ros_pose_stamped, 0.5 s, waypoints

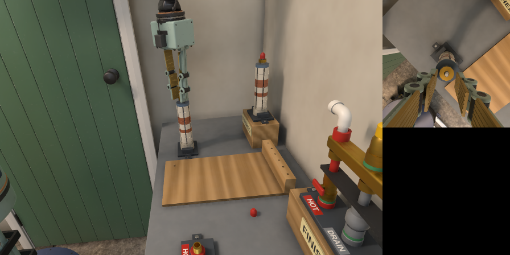R 707 247 243, 0 1 -100, 65 -76 -1, 36. Base. Camera 737 -580 534, 0 89 -46, 100 -5 -9
pose: {position: {x: 0.7074, y: 0.2469, z: 0.2432}, orientation: {x: -0.938, y: -0.347, z: 0.001, w: 0.004}}
gripper: {position: 0.0359}
base: {forward: 0.0000, left: 0.0000, turn_left: 0.000}

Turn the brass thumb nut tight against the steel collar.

pose: {position: {x: 0.7154, y: 0.2438, z: 0.2432}, orientation: {x: -0.726, y: -0.688, z: 0.003, w: 0.001}}
gripper: {position: 0.0366}
base: {forward: 0.0000, left: 0.0001, turn_left: 0.000}
